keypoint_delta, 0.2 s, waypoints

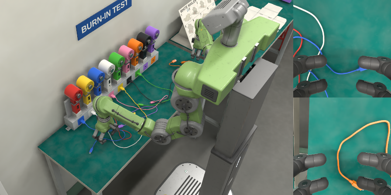R 385 1461 1754, 3 100 -1, -47 0 -88, 38, tips 18 -27 131, 18 27 131, -18 27 131, -18 -27 130. L -169 1421 1047, 0 100 0, -61 0 -79, 38, tips 18 27 131, 18 -27 131, -18 -27 130, -18 27 130. Base. Camera 1531, 2 73 68, 100 -3 0

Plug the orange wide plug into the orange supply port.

R450495492514500479486500513t500500501i500499500m500500500r500500500 L500500500496501496502500504t501501500i500500500m500500500r500500500 B500499500
